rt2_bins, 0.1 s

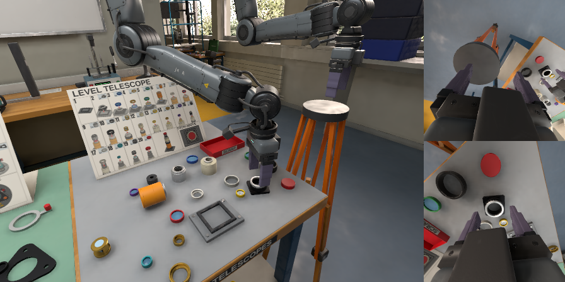R 413 -127 897, 0 0 -100, 81 -59 0, 67. L 487 184 1078, 0 0 -100, 0 -100 0, 94. Base. Camera 654 -563 1272, -61 63 -48, 74 68 -4

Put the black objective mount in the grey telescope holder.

0 128 129 123 128 128 128 72 128 128 128 128 128 128 0 128 128 128
